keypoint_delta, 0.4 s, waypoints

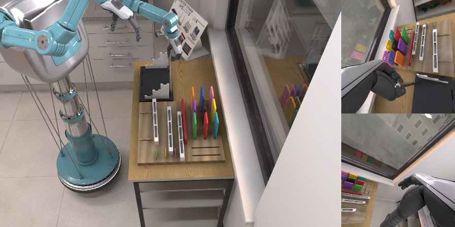R -173 715 1050, 0 100 0, 89 0 -46, 96, tips 15 -12 123, 21 106 124, 4 106 125. L -3 1162 1464, -32 92 24, -73 -40 56, 7, tips 15 -34 124, 21 -60 125, 4 -53 124. Base. Camera 1466, 0 75 67, 100 0 0

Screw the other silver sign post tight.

R499500500 L460501479592501542554496535t501489497i500509497m501502499 B500500500
